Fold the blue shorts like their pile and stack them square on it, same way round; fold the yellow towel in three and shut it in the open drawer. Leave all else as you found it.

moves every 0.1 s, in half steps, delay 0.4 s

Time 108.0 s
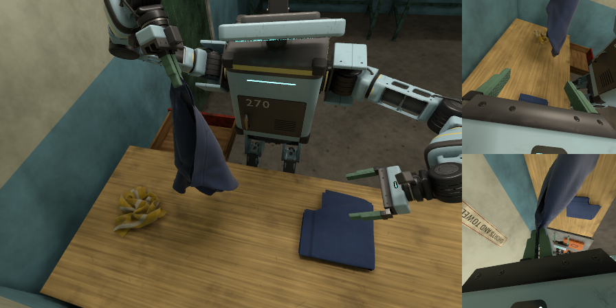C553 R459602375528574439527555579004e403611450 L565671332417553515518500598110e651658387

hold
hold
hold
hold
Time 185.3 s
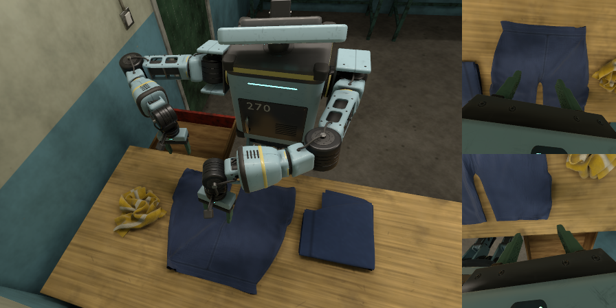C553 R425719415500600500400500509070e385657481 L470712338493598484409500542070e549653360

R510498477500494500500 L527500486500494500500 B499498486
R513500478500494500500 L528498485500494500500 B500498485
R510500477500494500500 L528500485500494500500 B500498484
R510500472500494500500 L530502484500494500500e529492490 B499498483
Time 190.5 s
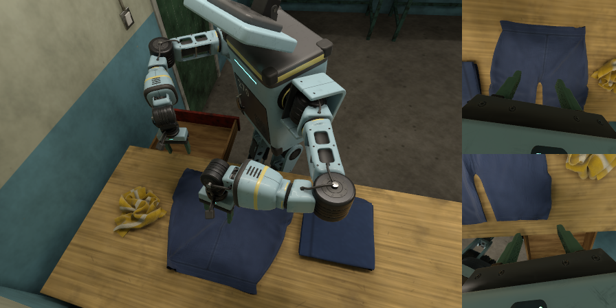C553 R425719415500600500400500509070e415649490 L470712338492598485409499542070e548653324

R507498487500496500500 L516500492501496502500 B500499491
R503500489500496500500 L512500494500496500500 B500499492
R506500490 L512500494 B500499493
R506500490500498500500 L511500495500498500500 B500499494
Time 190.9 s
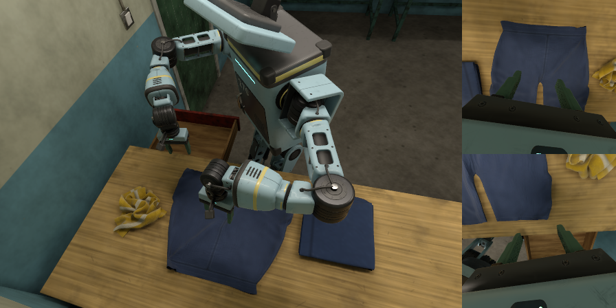C553 R425719415500600500400500509070e418649490 L470712338492598484409500542070e548654323

R503500492 L507500496 B500500496
R502500495 L505500497 B500500497
R503500496500498500500 L505500497502498499500 B500500497
L504500498
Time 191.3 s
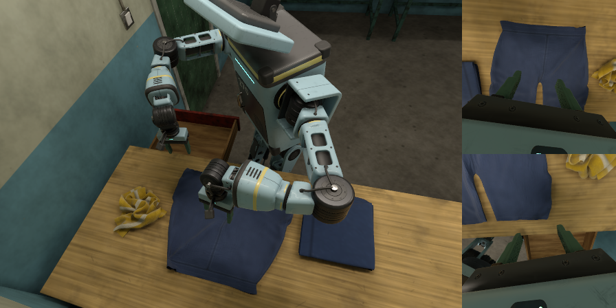C553 R425719415500600500400500509070e419649491 L470712338492598484409499542070e547655323

hold
hold
R496512502500502500496 L471516497498498501497
R491528505500506500493 L444536495496496502493
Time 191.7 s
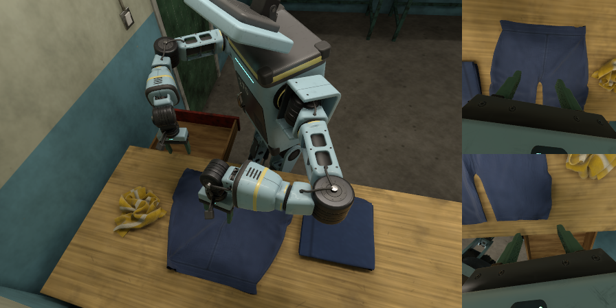C553 R425719415500600500400500509070e420650491 L470712338492599485409499542070e547655323

R488540506500506500500 L432546494496494502500
R489540505498506501496 L432546494498494501497
R493540504498506501500 L434546494498494501500
R494540505500506500497 L434546494496496502496
R492540506500506500500 L434548494496496502500e431510515
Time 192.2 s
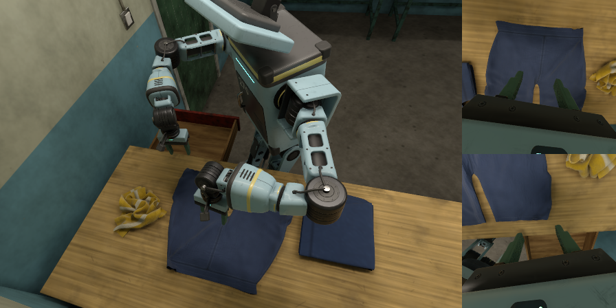C553 R424722416500600500401500511063e420651491 L464716337492598484408499540063e541655323

R489538505500506500496 L434548494496494502497
R489540505500506500500 L432546494496494502500
R491540505500506500497e502516499 L435546495496496502496
R492540506500506500500 L435546495496496502500
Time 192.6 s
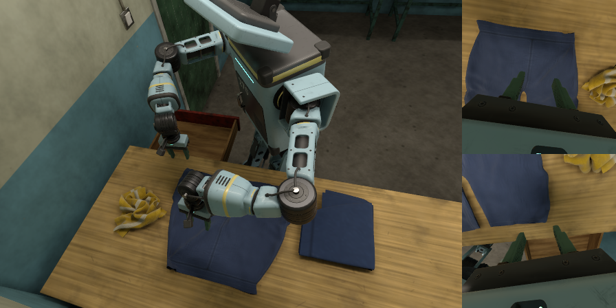C553 R422732417500600500401500516056e419658492 L447728336493598481407500536056e522658326

R493538504500506500496 L434546494496494502497
R492540506500506500500 L434546494496494502500
R491540505498506501497 L435546495496496502496
R489538505498506501500 L435546495497496504500e436530551
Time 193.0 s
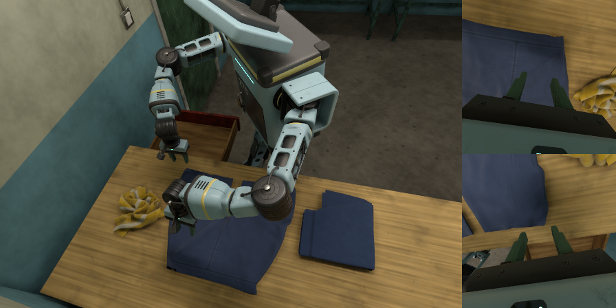C553 R420740418500600500402500520049e419661492 L434737334493597479405500533049e511662329

R492536506500504500500 L438542493497494504500e438530554
R495522503 L461524495498496501500
L488512499
hold
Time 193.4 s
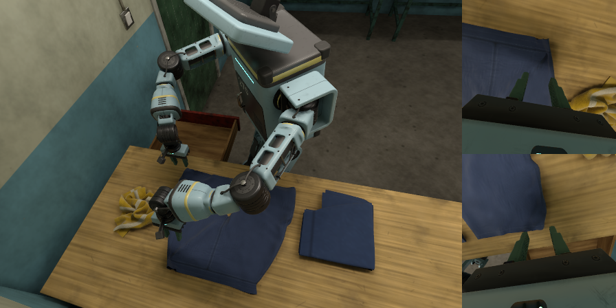C553 R418750419500600500403500525042e420668492 L418749333493597476404500528042e493671341

hold
R501502502500502500500
L500500500
R500500500 L500498500
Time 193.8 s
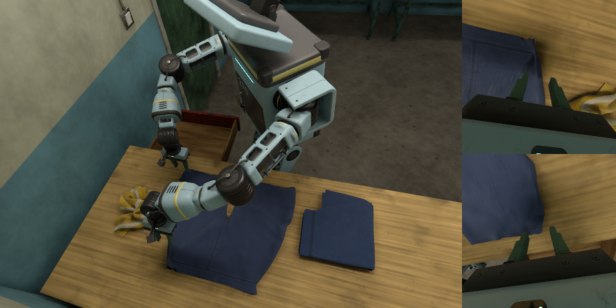C553 R417754420500600500403500526042e420669492 L411754332493597475403500526042e487673346

L502496499
hold
hold
hold
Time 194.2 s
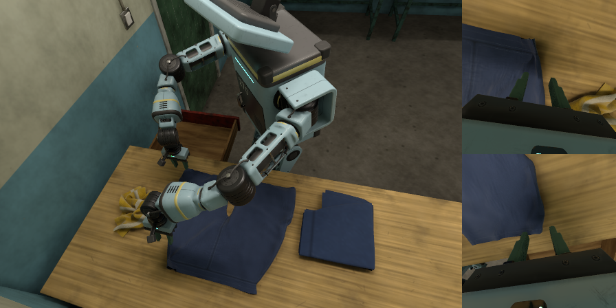C553 R417754420499600500404500527042e420669492 L411753332493597475404500526042e487673346

R500518500 L500518496
R500534500 L499536494
R500542500 L499546494
R497540499500498500500 L495540491
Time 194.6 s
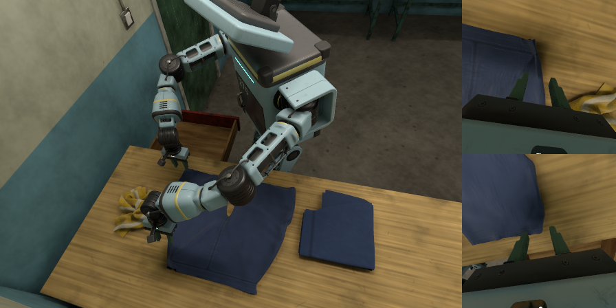C553 R418754420499600500404500527042e420669492 L412753332493597475403500526042e488673346

R498540501e508520489 L499540489
R501540502 L499540494
R500534500 L500534496
R500528500 L498526496
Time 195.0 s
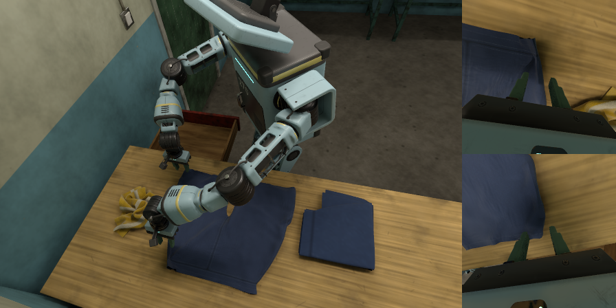C553 R417761420500600500404500526042e421673491 L412761331493597475403500526042e487677348

R500524500 L498522496
R500524500 L499522498
R500514500 L500514500
R500504500
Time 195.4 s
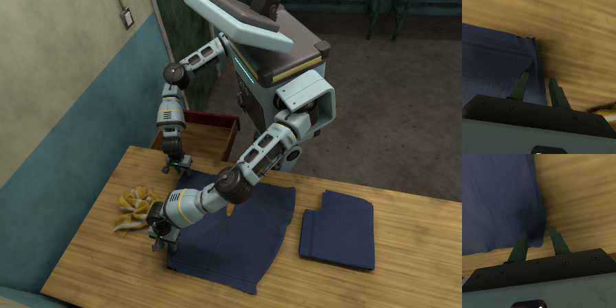C553 R417769420500600500403500526042e423678489 L411769329493597475404500526042e485683352

hold
hold
hold
hold
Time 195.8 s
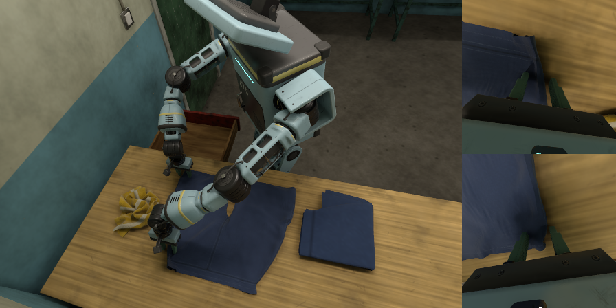C553 R417773420500600500403500526042e424681488 L411772329493597475404500526042e484686355

hold
R502502499
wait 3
L500502500
R500504500 L499504498
R500506500 L499506498
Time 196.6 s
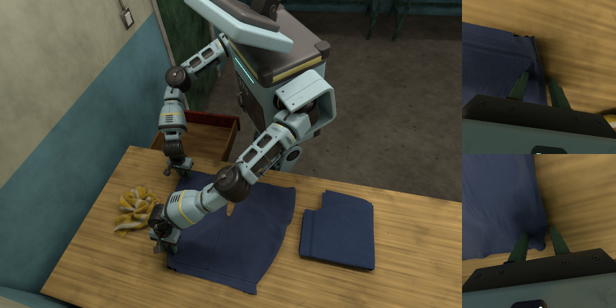C553 R418773420500600500403500526042e424682488 L411772329493597475404500526042e484686355

R500506500 L499508498
R500506500 L500506500
R500506500 L500506500
R500506500 L499506498
R500508500 L499508498
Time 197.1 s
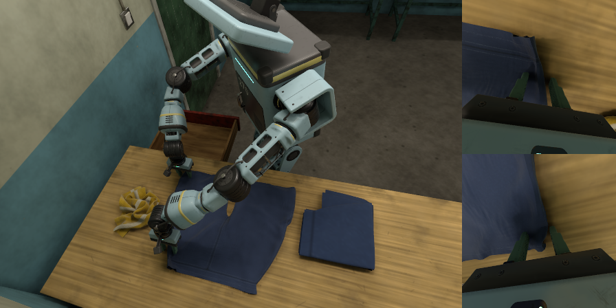C553 R418774420500600500403500526042e424682488 L411773328493597475403500526042e483686355

R500506500502500499495 L499508498500500500495
R504506498 L503508496
R505506497500500500490 L505508497500500500491
R506506499 L505506497
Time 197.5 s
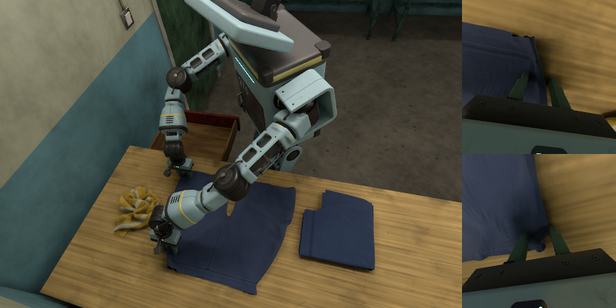C553 R418774420500600500403500526042e425683488 L411774328493597475404500526042e483687357

R506506499501500502490 L504506498501500502495
R506506499501500502490 L505506497
R504504498501500502490 L505506497501502502495
R504504498 L507506496
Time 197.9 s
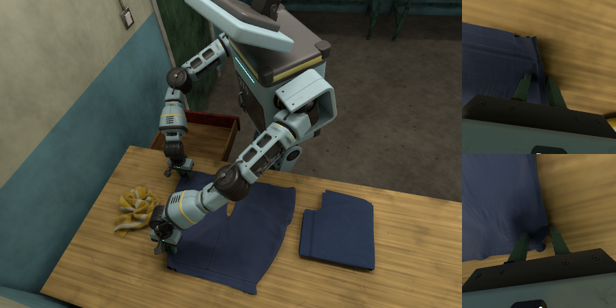C553 R418774420500600500403501526041e425683487 L412774328494596474404501526032e483687356

R502504499501500502494 L505506497500500500494
R504504500 L507506496
R504504500500500500494 L505506497500500500495
R506506499 L507504496
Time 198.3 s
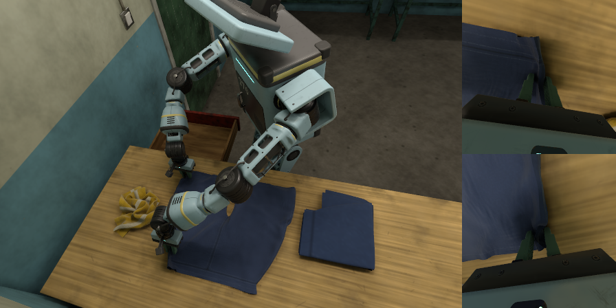C553 R420774419500600500403500526022e425683487 L413774328493597475404500527021e485687354

R505506497502500499496 L507506496500500500497
R506504499
L505506497
R502506499
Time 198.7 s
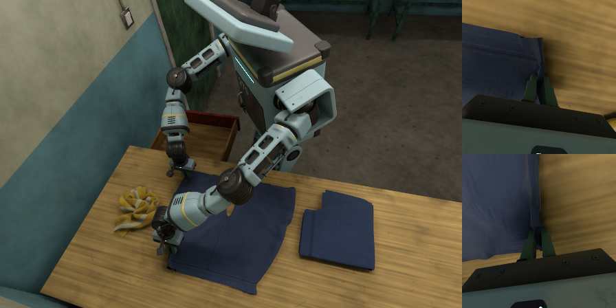C553 R421774419500600500403500526011e425683487 L414774327493597475404500527011e486686352

L504508498
hold
hold
hold
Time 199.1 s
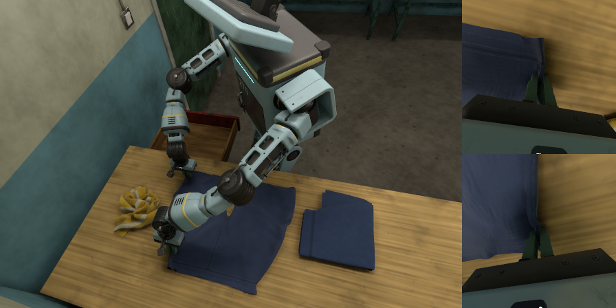C553 R421774419500600500403500526007e425683487 L415774327493597475404500527009e487686351

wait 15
L503510496
hold
L504508498
R502506499500500500500
hold
hold
hold
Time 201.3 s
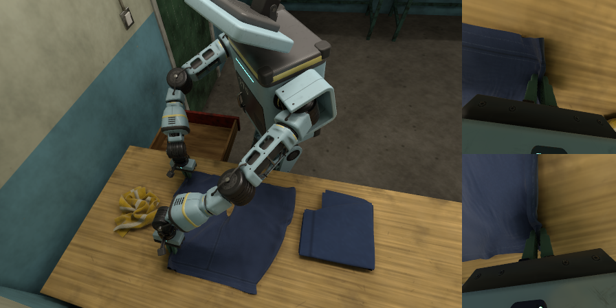C553 R421774419500600500403500526007e425683487 L415774327493597475404500527009e487686352

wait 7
R502508499
L503510496
R502506499
L504508498
hold
hold
hold
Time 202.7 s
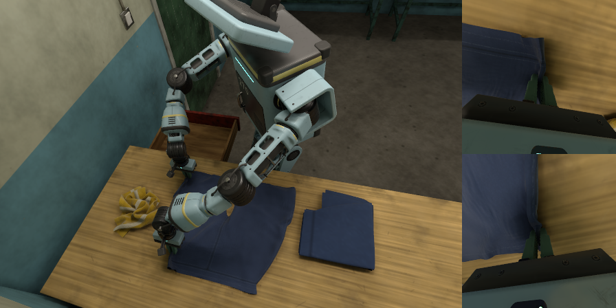C553 R421774419500600500403500526007e425683487 L415774327493597475404500527009e487686352

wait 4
L503510496
hold
L504508498
hold
hold
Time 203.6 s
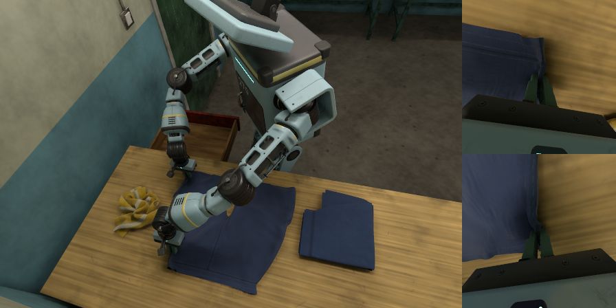C553 R421774419500600500403500526007e425683487 L415774327493596475404500527009e487686351

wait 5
R503498501 L504502498
R504488500 L505494497
R504480498500500500495 L505486497
R504478498 L505482497500500500495
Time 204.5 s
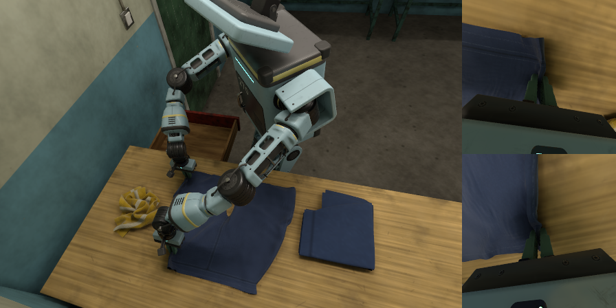C553 R421774419500600500403500526007e425683487 L415774327493596475404500527009e487686351

R504480500 L504482500
R503480501 L504484498
R503480501 L504484498
R504482500 L504486500
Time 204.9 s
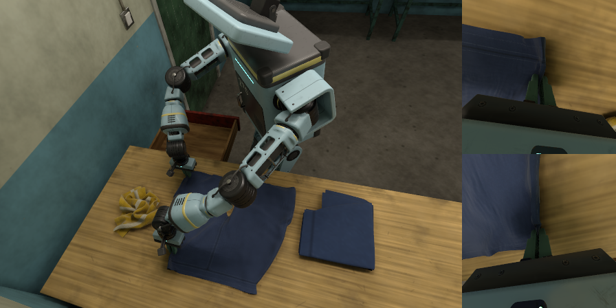C553 R422771419500600500403500526003e424681487 L416771327493597475404500527007e488685349

R504490498 L502492499
R502498499 L500498500
hold
hold
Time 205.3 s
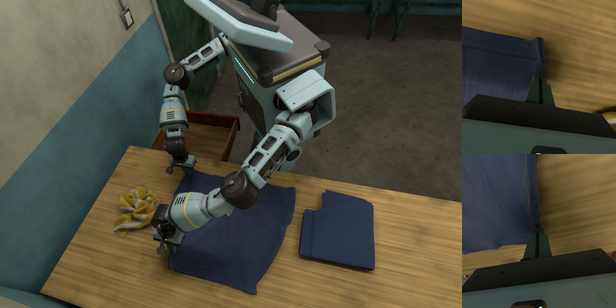C553 R423766419500600500403500526003e423678489 L416767327493597475404500527004e490682347

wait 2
R501502502
L502504499
hold
L502502499500498500500
hold
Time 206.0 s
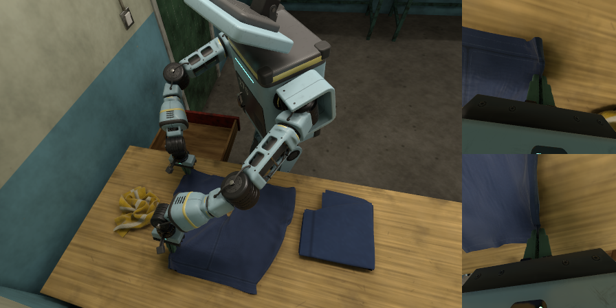C553 R423765419500600500403500526003e423678489 L416766327493597475404500527004e490681346

hold
hold
R510478497 L506486499
R520456494 L514470497497500499500
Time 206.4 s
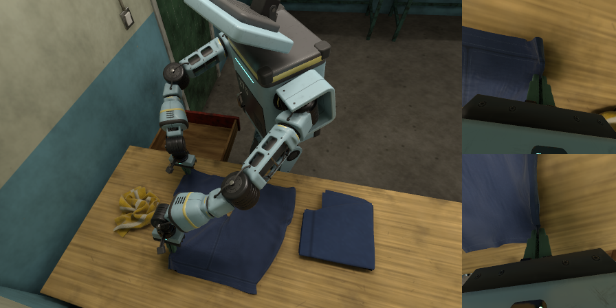C553 R423766419500600500403500526003e423678489 L417767327493597475403500526004e490682346

R524446494501500502500e493460499 L516462496496500502500
R527448495e495462498 L519466497
R524448494e496466500 L516464496497500499500
R521446494e497468499 L515464494496500500500
R521448494e497470499 L516466496
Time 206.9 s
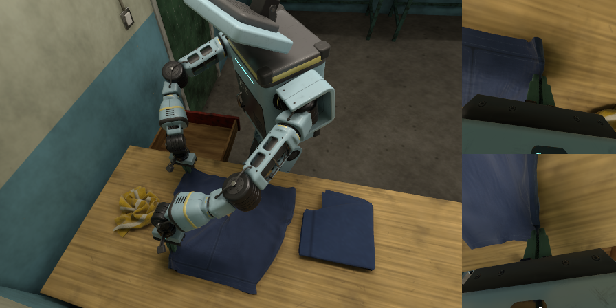C553 R425761418500600500403500526003e422675489 L418763326493596474403500526004e492679344

R524448494e499470498 L518466495497500499500
R534452492499498498500e500474496 L521468494496500500500
R543456487500496496500e503478492 L528470493
R547460487499496494500e505482488 L534472492496500500500
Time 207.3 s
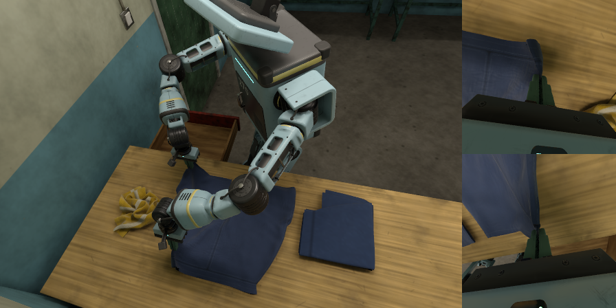C553 R430749417499600500404499526003e421667489 L421755326492596472404500526004e497674339

R547458487499494494500e505480488 L533470490494500501500
R545458488499494494500 L533472490
R545460488499494494500 L534476492496500500500
R547456487499494494500 L531470491e535478484
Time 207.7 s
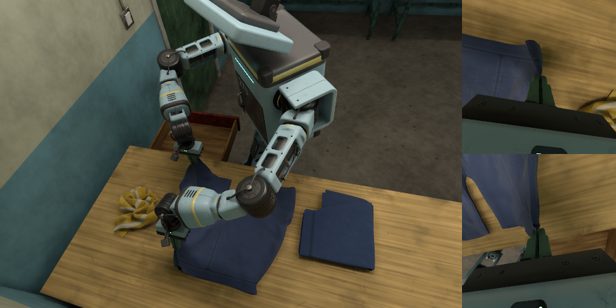C553 R437738415501600500403501525003e421661487 L426748324492595469404500526004e503670334

R548462489499494494500 L533472490496500502500e533478485
R547472487499494494500 L535482489496500502500
R547484487499494494500 L537490490496500500500
R547486487499494494500 L537490488496500500500
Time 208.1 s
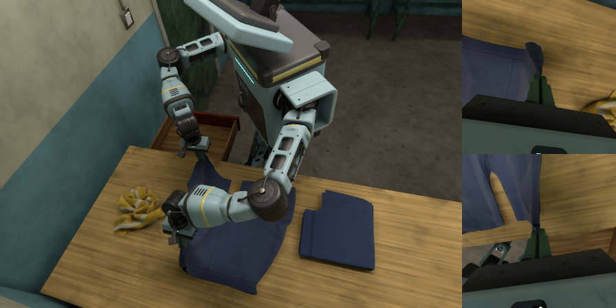C553 R448729412505600499402506521003e422657485 L434742322491594466404500526004e511666330

R549486486499494494500 L537490488494500501500
R549488486499494494500 L537490490
R549488486499494494500 L539490489496500500500
R549488486499494494500e517494476 L539492489496500500500
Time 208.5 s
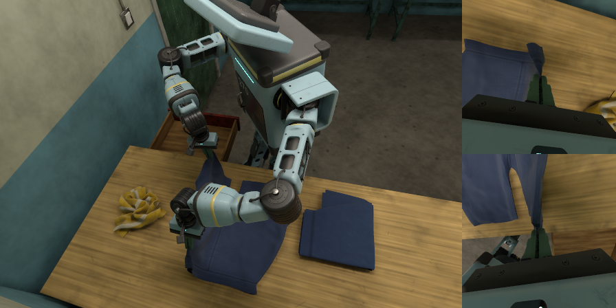C553 R459722409510599498402511516003e425655480 L443737320490592463404500527004e521663326

R545488488500496496500 L536492491496500502500
R526492493501498497500 L521494494
R508498498499498498500
hold
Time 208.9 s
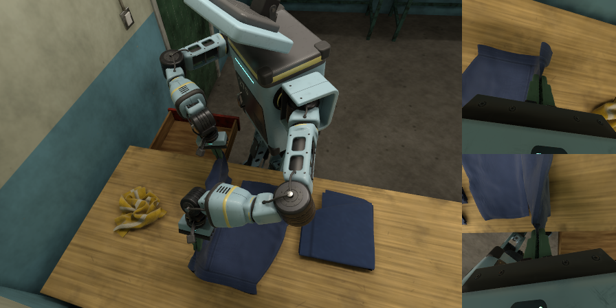C553 R469719406515599498402515512003e428655476 L450735318489591460404500527004e528662324

L498500501497500499500
L500500500
R503500501
hold
